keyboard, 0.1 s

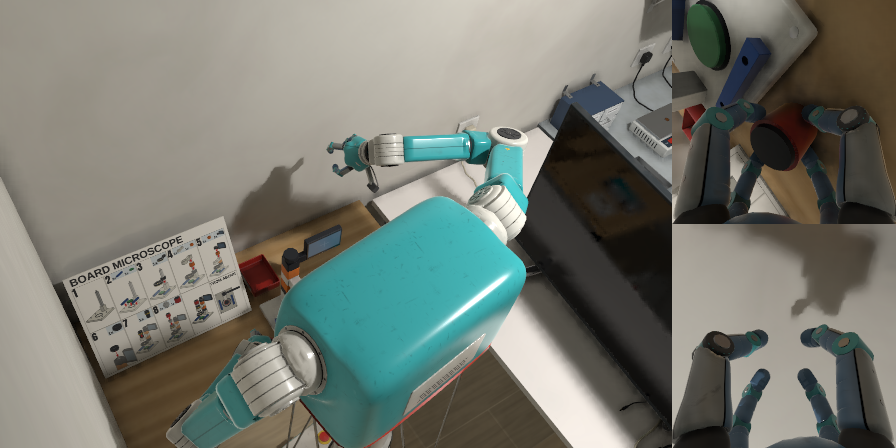R 108 1242 1184, -46 70 55, -82 -57 4, 44, tips 0 -29 123, 29 0 123, 0 29 123, -29 0 123. L -63 1628 833, 14 82 55, 55 40 -73, 47, tips 0 31 123, 31 0 123, 0 -29 123, -30 0 123. Base. Camera 2414, 6 79 61, 100 -8 0

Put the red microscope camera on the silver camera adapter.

R> x1 L> a1 r10 w1 x15
